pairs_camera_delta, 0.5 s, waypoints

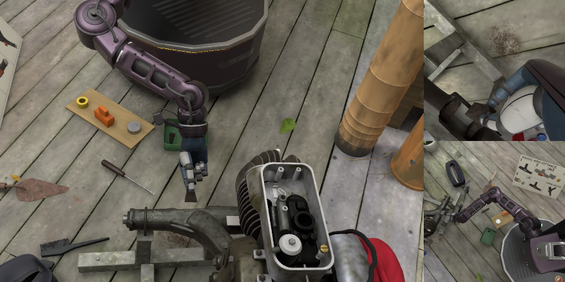R -46 104 985, 13 90 -42, -14 43 89, 0, tips 12 30 104, 13 48 106, 6 37 54, -8 33 49, -18 33 44. Base. Camera 1041, 11 -64 -76

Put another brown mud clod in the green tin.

position x=-2 y=-21 z=+36 rotation rx=+6.2 ry=-4.7 rz=-0.4 grip=+1 thumb thumb_x=+1 thumb_y=+13 thumb_z=-4 index index_x=+2 index_y=-13 index_z=-5 middle middle_x=+0 middle_y=+0 middle_z=-1 ring ring_x=+0 ring_y=+0 ring_z=-1 little little_x=+0 little_y=+0 little_z=+0 | base forward=+0 left=+0 turn_left=+0.0
